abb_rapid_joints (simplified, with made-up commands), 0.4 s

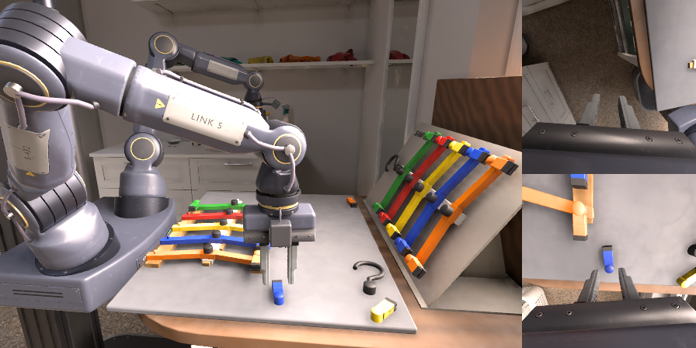R joints 24 37 33 88 -42 68 -75, 514 -255 883, 0 0 -100, 99 15 0, 31. L joints 21 7 -4 94 -19 71 -39, 380 430 984, 0 0 -100, -34 -94 0, 30. Torso joints 447. Base. Camera 545 -708 1190, -12 95 -27, 99 12 -2
T_ROB_R: MoveAbsJ [23.5,37.0,32.5,87.8,-42.4,67.8,-75.3], v10, fine, tool0;
T_ROB_R: g_MoveTo 31.0;
T_ROB_L: MoveAbsJ [20.9,7.2,-3.6,93.9,-18.8,71.2,-39.5], v10, fine, tool0;
T_ROB_L: g_MoveTo 30.0;
Set_torso [447.2];
Set_base [0.0,0.0,0.0];

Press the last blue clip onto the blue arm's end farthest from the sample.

T_ROB_R: MoveAbsJ [23.6,39.8,30.6,89.1,-44.3,63.8,-73.4], v100, fine, tool0;
Set_base [0.1,0.0,0.0];
